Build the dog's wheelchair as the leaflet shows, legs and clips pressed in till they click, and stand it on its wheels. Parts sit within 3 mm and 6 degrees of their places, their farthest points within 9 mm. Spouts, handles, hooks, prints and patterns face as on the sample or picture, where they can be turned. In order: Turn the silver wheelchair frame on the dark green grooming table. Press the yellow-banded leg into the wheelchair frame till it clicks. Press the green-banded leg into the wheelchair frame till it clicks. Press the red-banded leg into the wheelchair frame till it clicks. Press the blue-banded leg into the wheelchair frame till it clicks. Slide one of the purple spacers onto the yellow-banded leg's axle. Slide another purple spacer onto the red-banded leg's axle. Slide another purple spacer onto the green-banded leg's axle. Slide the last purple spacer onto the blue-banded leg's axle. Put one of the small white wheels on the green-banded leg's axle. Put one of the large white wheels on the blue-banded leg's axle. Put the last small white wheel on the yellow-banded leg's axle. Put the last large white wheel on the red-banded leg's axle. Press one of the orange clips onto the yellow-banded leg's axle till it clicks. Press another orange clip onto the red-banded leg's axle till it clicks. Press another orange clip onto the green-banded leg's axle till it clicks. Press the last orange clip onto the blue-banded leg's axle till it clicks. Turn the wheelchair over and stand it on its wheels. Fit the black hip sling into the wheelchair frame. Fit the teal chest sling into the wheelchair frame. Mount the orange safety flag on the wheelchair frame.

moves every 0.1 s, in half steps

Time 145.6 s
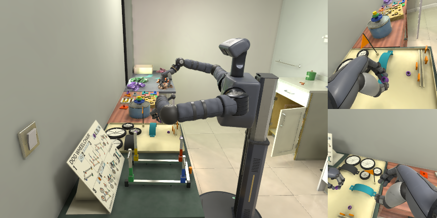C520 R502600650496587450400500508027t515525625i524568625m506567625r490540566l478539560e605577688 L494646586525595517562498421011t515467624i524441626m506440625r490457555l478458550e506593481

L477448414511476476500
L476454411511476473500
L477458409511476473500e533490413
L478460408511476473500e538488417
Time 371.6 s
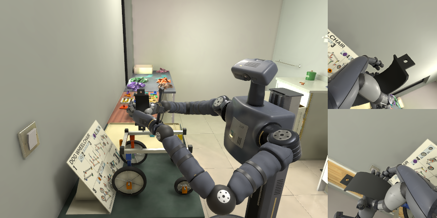C520 R474591493499481402400499501059t515510624i524584626m506584625r490543556l478542551e540629601 L474583487498477597600500502081t515501624i524405625m506405625r490460566l479461560e547632390

L503498514t500496500i500505500m500504500
L502500508502500501500t500495500m500505500
Lt500495500i500505500m500505500
Lt500495500i500505500m500505500
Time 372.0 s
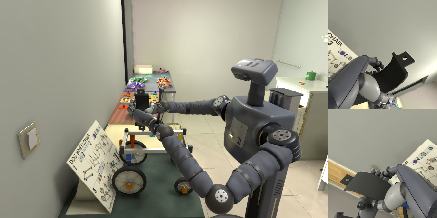C520 R474591493499481402400499501059t515510624i524584626m506584625r490543556l478542551e540629601 L474583489499475597600500501072t515497624i524410625m506410625r490460566l479461560e547634392

Lt500495500i500505500m500505500
Lt500495500i500505500m500505500
Lt500495500i500505500m500505500
Lt499500500i500501500m500501500
R500500500t500517498i500492499m500491498 Lt500492500i500504500m500504499r500500499l500500499
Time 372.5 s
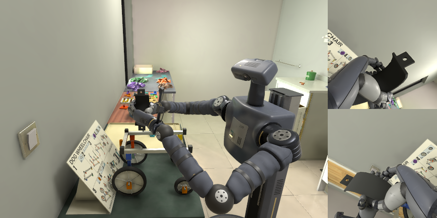C520 R474591493499481402400499501059t515510624i524584626m506584625r490543556l478542551e540629601 L474583489499475597600500501063t515493624i524415625m506415626r490460566l479461560e547634392

Rt500506500i500497500m500497500 Lt501483499i499508500m500507499r500500497l500500497
Rt500499500i500501500m500501500 Lt502477497i499511499m500510498
Rt500498500i500502500m500502500 Lr500500497l501500497
Rt500497500i500503500m500503500 Lt502477497i499512499m499512498r500500497l501499498
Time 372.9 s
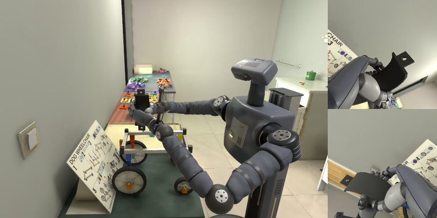C520 R474591493499481402400499501063t515508624i524586626m506586625r490543556l478542551e540629601 L474583489499475597600500501060t515490624i523416625m507416625r490460563l479461557e547634392

R500500507t500496500i500504500m500504500 Ll501499498
R501502516t500491500i500509500m500508500r500500503l500498504 Lr500500497l500500498
R501506530t500493500i500507500r500499504l500499503
R501508544r500498507l501498506 Lt501477497r500499497l500500498
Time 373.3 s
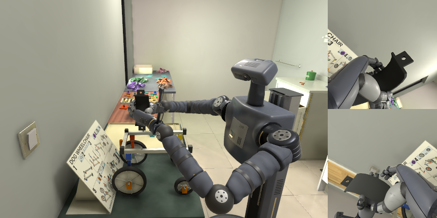C520 R474592496499481402400499501079t515500625i524594626m506593625r490542559l478540553e543627604 L474583489499475597600500501060t515490624i523416625m506416625r491460559l479460554e547634392

R501510552l501499504
R502510547r500500503l500500503
R502506533r500500502l500500502 Lr499499498l500499498
R501504520r500500502
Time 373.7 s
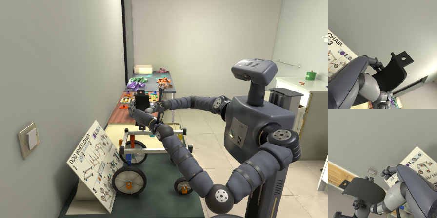C520 R474594506499481402400499501081t515499624i524595626m506595625r490541564l478540558e551620610 L474583489499475597600500501060t515490624i523416625m506416625r490459557l479460552e547634392

hold
Rl501500501 Lm500512498r500498499l500499499
R500498500r500499501
hold
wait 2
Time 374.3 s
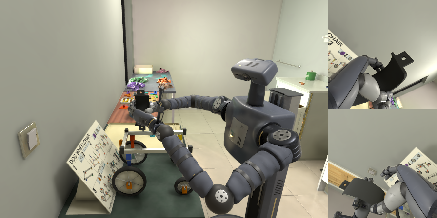C520 R474594507499481402400499501081t515499624i524595626m506595625r490540566l479539559e552619611 L474583489499475597600500501060t515490624i523416625m506416625r490457555l478458551e547634392

R501500498507502500500 L500502500493500500500
R501502496514506500500 L501506498486500500500
R502500494523510501500 L502512494477500499500
R505500493530512501500 L502516494468500500500e499444466
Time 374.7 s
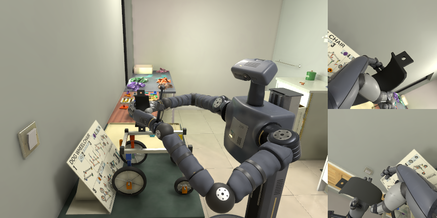C520 R474595507495491401400499505081t515499624i524595626m506595625r490540566l479539559e552614612 L474585489499485599600500501060t515490624i523416625m506416625r490457555l478458551e547629389

R504498498534512499500 L502516494464498500500
R504498501536508500500 L502518494464498500500
R504496505536504500500 L501518496464500500500
R502496508536500500500 L499518494464500500500
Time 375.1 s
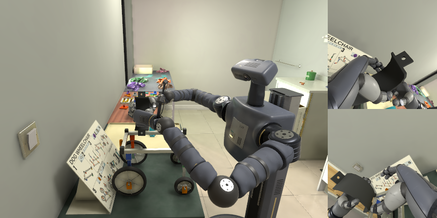C520 R474595507488517402401496511081t515499624i524595626m506595625r490540566l479539559e552607613 L474590488498513599600500502060t515490624i523416625m506416625r490457555l478458551e546617384

R500496514536498500500 L501518496464498500500
R498496521536494500500 L501518496464498500500
R496494527536490500500 L501518498464500500500
R496496531533488501500 L501516498464500500500e493448503
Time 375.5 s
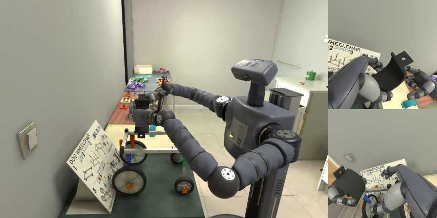C520 R474596512492544410400494506081t515499624i524595626m506595625r490540566l479539559e550606612 L474596487497539592600500503060t515490624i523416625m506416625r490457555l478458551e545608383

R492500536533486501500e491494499 L499518497462498498500t500477497i500512499
R493500539533484501500 L499518497462498498500
R493500539530482501500 L501518498464500500500
R492506540530482501500 L501520498464500500500
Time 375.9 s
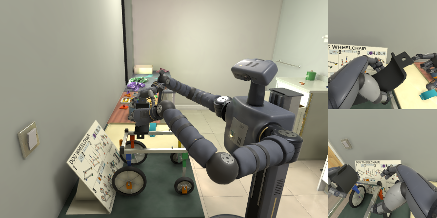C520 R473596521502564423401493492081t515499624i524595626m506595625r490540566l479539559e547605611 L474601485497563577600501504059t514490624i524416625m506416625r490457555l478458551e544597386

R493506542530482501500 L501520498464498500500
R496506538532480500500 L501520498464498500500
R498506538529478500500 L501518498464500500500
R501508534527480499500 L498520499464498500500
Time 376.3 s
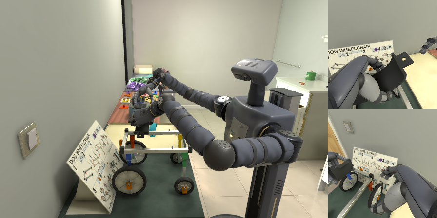C520 R472599530512580441403497475081t515499624i524595626m506595625r490540566l479539559e543605608 L474606484497582557600501504059t514490624i524416625m506416625r490457555l478458551e542589391

R501506527523484501500 L500520500464498500500
R500504517516488501500 L502520501464500500500
R500502510507494500500 L503522499464500500500
R501502503503498499500 L501522498467498499500t503477497
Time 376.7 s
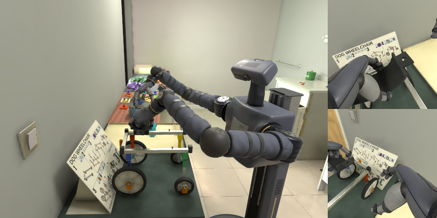C520 R472600535517586452406500466081t515499624i524595626m506595625r490540566l479539559e540604606 L474612483497595532600502505059t514490624i524416625m506416625r490457555l478458551e540583399

L500526500476498500500
L500532500486500500500
L501540498493500500500e497506505
L500542500
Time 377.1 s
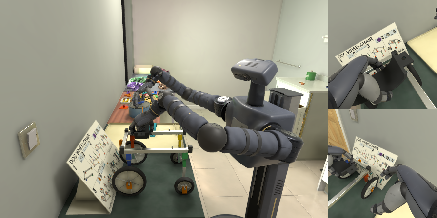C520 R472600535517587453406500466081t515499624i524595626m506595625r490540566l479539559e540604606 L474619483497598520600502505059t515490624i524416625m506416625r490457555l478458551e538582403

L500540500
L500538500
L500528500
L501518498
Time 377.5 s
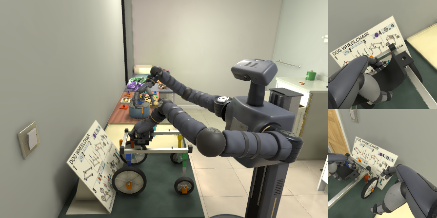C520 R472600535517587453406500466081t515499624i524595626m506595625r490540566l479539559e540604606 L474627483497598520600502505059t516490624i524416625m506416625r490457555l478458551e538586402

hold
hold
hold
hold
L500506500
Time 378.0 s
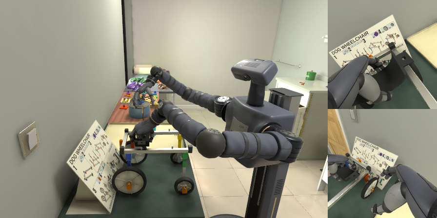C520 R472600535517587453406500466081t515499624i524595626m506595625r490540566l479539559e540604606 L474628483497598520600502505059t516490624i524416625m506416625r490457555l478458551e538587402

L500512500498500499500
L498516499
L498516499
L501518498
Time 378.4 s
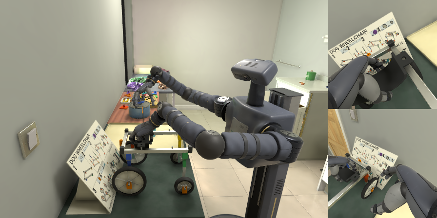C520 R472600535517587453406500466081t515499624i524595626m506595625r490540566l479539559e540604606 L474632483497598519600502505059t516490624i524416625m506416625r490457555l478458551e537588402

L501516498
L500514500
L500514500
hold
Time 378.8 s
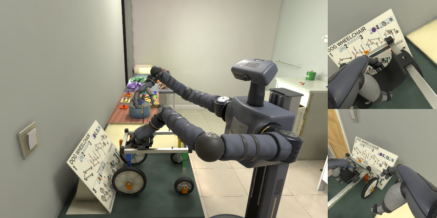C520 R472600535517587453406500466081t515499624i524595626m506595625r490540566l479539559e540604606 L474635482497598519600502505059t516490624i524416625m506416625r490457555l478458551e537590402

hold
Lt500477497i499512499m500511498
hold
hold
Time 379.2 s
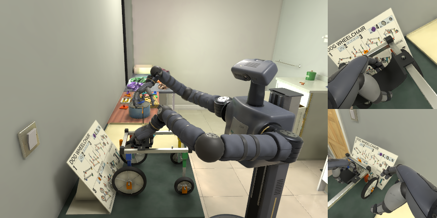C520 R472600535517587453406500466081t515499624i524595626m506595625r490540566l479539559e540604606 L474635482497598519600502505059t515490624i524416625m506416625r490457555l478458551e537590402

hold
hold
hold
Re493512493
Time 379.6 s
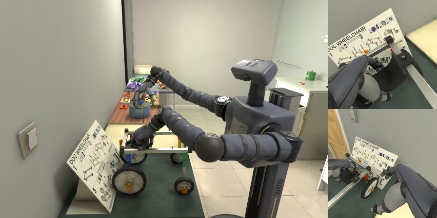C520 R472600535517587453406500466081t515499624i524595626m506595625r490540566l479539559e540604606 L474635482497598519600502505059t515490624i524416625m506416625r490457555l478458551e537590402

Re487522491
Re483528486 Le501492503
Re479534481
Re481530482
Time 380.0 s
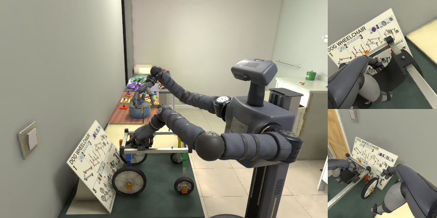C520 R472600535517586453406500466081t515499624i524595626m506595625r490540566l479539559e536610603 L473635482497598519600502505059t515490624i524416625m506416625r490457555l478458551e537589402

Re477534477
Re471538471
Re474536470
hold
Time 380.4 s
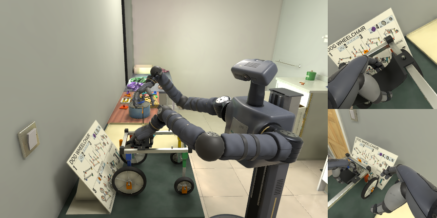C520 R472600535517586453406500466081t515499624i524595626m506595625r490540566l479539559e531618598 L474635482497598519600502505059t515490624i524416625m506416625r490457555l478458551e537589402

hold
hold
hold
hold
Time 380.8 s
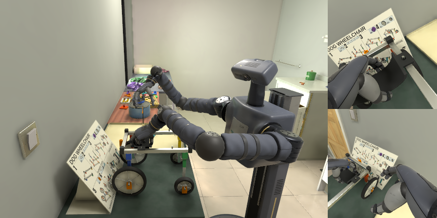C520 R472600535517586453406500466081t515499624i524595626m506595625r490540566l479539559e531619597 L474635482497598519600502505059t515490624i524416625m506416625r490457555l478458551e537589402

hold
hold
hold
R505506525502502501500t500505500i500496500m500495500 Lt501484499i499509500m500508499
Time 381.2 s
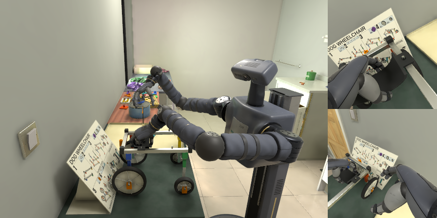C520 R472600535517586453406500466081t515499624i524595626m506595625r490540566l479539559e531619597 L474635482497598519600502505059t515490624i524416625m506416625r490457555l478458551e537589402

R509514554501504503500t500508500i500493500m500494500 Lt500495500i500502500m500502500
R507524578502504504500t500506501i499498500m500497500 Lt500501500i500499500m500499500
R504536587505504503500t500502500i500499500m500497500 Lt500502500i500498500m500498500
R496546587505504503500t500503500i500496500m500495500e563504538 Lt500503500i500497500m500497500
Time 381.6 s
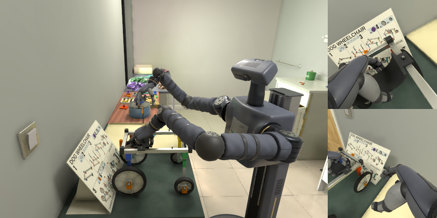C520 R473606551513588454405498469070t515505625i524591626m506590625r490540566l479539559e543618606 L474635483497598519600502505063t515493624i524414625m506414625r490457555l478458551e537589402

R492554582507504505500t500501500i500496500 Lt500504500i500496500m500496500
R490560578509504504500t500503500i500496500 L501490498t500506500i500494500m500494500r500501502l500501501
R491562576511504505500i500499500m500498500 L501474498r500502506l501502505
R500564575511506505500t501511499i500496500m500495499r500501498l500500498 L500454500r500502504l500502504
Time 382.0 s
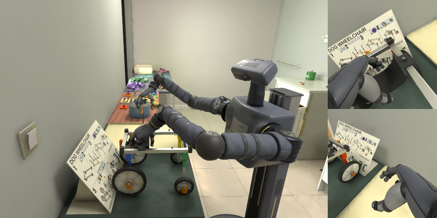C520 R471618569509591459404496472062t515508625i524586626m506585625r490540566l479539559e553622611 L474633482497598519600502505075t515498624i524409625m506409625r490458558l478459552e537588402

R507566575511508505500t500499500i500500499m500499500r500501500l500500501 L500438500r500502507l501502506
R517564575510510507500t500507500i500494500m500496500r500500499l500500499 L500432500
R526560576510512507500t500496500i500501500m500503500r500500501l500500501 L500434500t500499500r500500504l501500504
R535556577509514504500m500502500 L502450501r500500502l500500502
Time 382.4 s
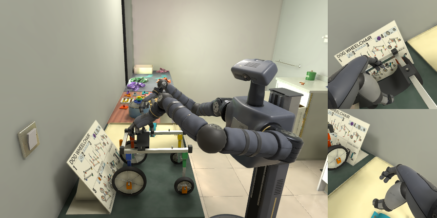C520 R474633586501594465402493479054t515513625i524582625m506581625r490540565l479539559e561636609 L474619482497598519600502505076t515499624i524408625m506408625r490460565l479461558e538582403

R537552576509516504500i500502500r500500501 L503468499e504480505
R535552577511518502500t500498500 L501486498r500500501e503486502
R526552579511518498500
R512554578512516493500 L498500499
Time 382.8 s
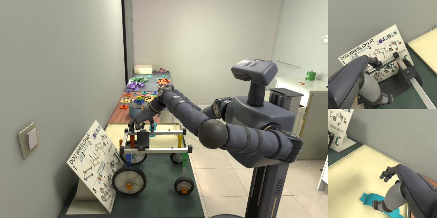C520 R481644604495596472401493492060t515509625i524584625m506584625r490540566l479539559e570646606 L474614482497598519600502505076t515499624i524408625m506408625r490460566l478461559e539579404

R497554575513514492500
R490548564510512492500 L500500500
R489536548509508494500
R492518526508504496500
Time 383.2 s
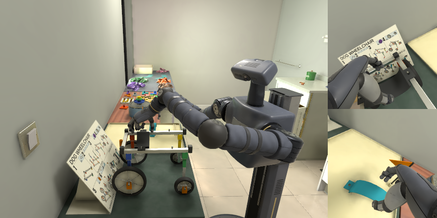C520 R480655619499598480400499500060t515509625i524584625m506584625r490540566l479539559e570645607 L474614483497598519600502505076t515499624i524408625m506408625r490460566l478461559e539579404

hold
hold
R501500498
R501502498
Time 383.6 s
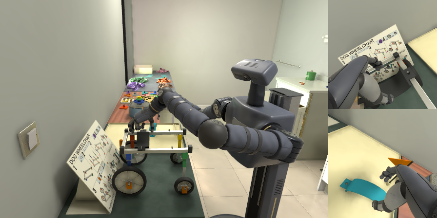C520 R480656620499598481400499501060t515509625i524584625m506584625r490540566l479539559e570645607 L474614482497598519600502505076t515499624i524408625m506408625r490460566l478461559e539579404

R500510500
R500520500
R501528498
R499530497
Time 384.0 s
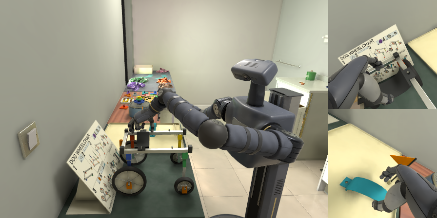C520 R480660620499598481400499501060t515509625i524584625m506584625r490540566l479539559e571647606 L474614482497598519600502505076t515499624i524408625m506408625r490460566l478461559e539579404

R498528499
R500522500
R500518500
R500514500t500504500i500496500m500496500
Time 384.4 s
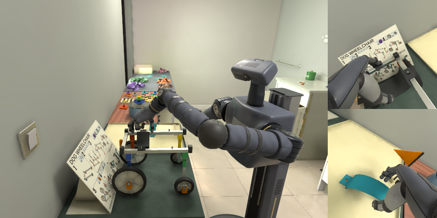C520 R479665620499598481400499501060t515509625i524584625m506584625r490540566l479539559e572649605 L474614482497598519600502505076t515499624i524408625m506408625r490460566l478461559e539579404

R501508498t500505500i500495500m500495500
Ri500495500m500495500
Rt500504500i500495500m500495500
Rt500504500i500495500m500495500
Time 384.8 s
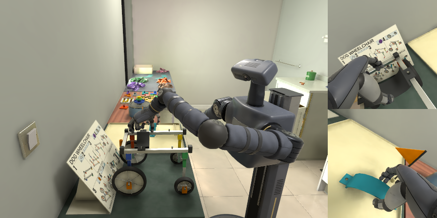C520 R479666620499598481400499501049t515514625i524579626m506578625r490540566l479539559e572649604 L474614482497598519600502505076t515499624i524408625m506408625r490460566l478461559e539579404

Rt500504500i500495500m500495500
Rt500504500i500495500m500495500
Rt500501500i500499500m500499500
Rt500509499i499496499m500497499r500500499l500500499
Rt501518497i499493499m500493498r500500497l501500497
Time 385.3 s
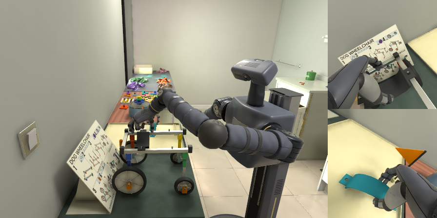C520 R479666620499598481400499501044t515515625i524575626m506575625r490540566l478539559e572649604 L474614482497598519600502505076t515499624i524408625m506408625r490460566l478461559e539579404

R500498500t501523495i499490498m500490497
R500492500r500500497
R500484500t501523495i499487498m500488497r500500497l501500498
R500472500l500500498
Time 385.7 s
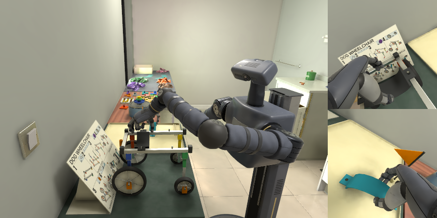C520 R479664620499598481400499501042t515518624i524574625m506574625r490540562l479539556e572649605 L474614482497598519600502505076t515499624i524408625m506408625r490460566l478461559e539579404

R500464500t502522495r500500497l500500498
R501458498r500500497l500500498
R501460498
R500470500i499488497r500501497l500501498
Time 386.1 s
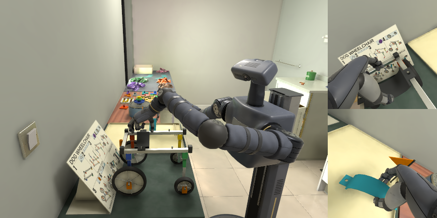C520 R479656620499598481400499501041t515517624i524574626m507574625r490540559l479539553e570645607 L474614482497598519600502505076t515499624i524408625m506408625r490460566l478461559e539579404

R500480500
R500490500
Rr499501499l500501499
hold
hold
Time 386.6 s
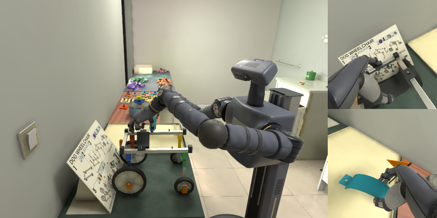C520 R479653620499598481400499501041t515517624i524573625m507574625r490542557l478541552e569644607 L474614482497598519600502505076t515499624i524408625m506408625r490460566l478461559e539579404

R501488491496498499500t503523495r500502499l500501499 L504496498506500499500t500495500i500506500m500505500
R500474478491496499500 L509492494514498500500
R500456461484492499500 L512486489524498504500t500495500m500505500
R501440445478490497500 L517482485530496506500t500496500i500502500m500502500
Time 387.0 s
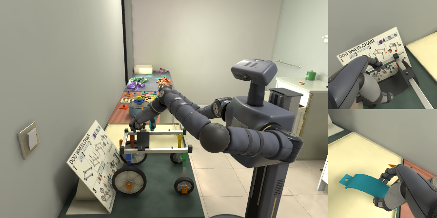C520 R479648615501597474400500497041t516517624i524573625m507574625r490543556l478542551e567642608 L475612482496596529600502506066t515494624i523413625m506413625r490460566l478461559e540581399

R502430436476488496500 L520482485535496505500t500489500i500505500m500505499r500500498l501499498
R501428435473486496500 L519482486535496505500t500497500i500502500m500502500r499500500l501500500
R500430432472486495500 L518482488535496505500t500502500i500499500m500499500r500500501l500500501
R499432431472486495500 L518482488535498505500m500498500e523528453
